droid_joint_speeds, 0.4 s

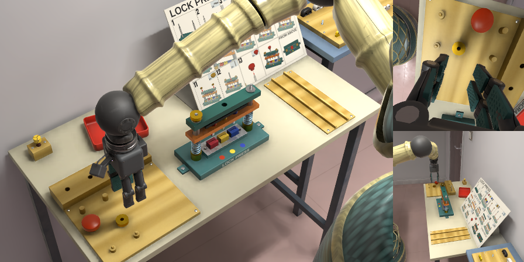R joints 112 13 64 104 108 66 -4, 647 128 106, 0 -1 -100, 100 -6 0, 43. Torso joints 577. Base. Camera -97 509 1117, 56 -43 -71, -61 -79 0

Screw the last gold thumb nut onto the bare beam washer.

[-0.16, -0.11, 0.01, -0.06, -0.15, -0.03, -0.70, 0.61, 0.000, 0.000, 0.000, 0.000]
